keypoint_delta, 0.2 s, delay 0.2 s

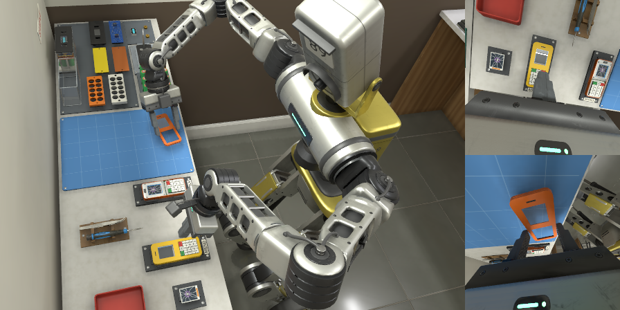R -79 964 837, 24 87 -44, 87 1 48, 54. L -4 911 467, -34 94 -8, -26 -1 97, 0. Base. Camera 1006, 10 78 61, 99 -12 0

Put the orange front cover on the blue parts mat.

R508524541476500510470499471 L500500500500500500500500500 B500500500
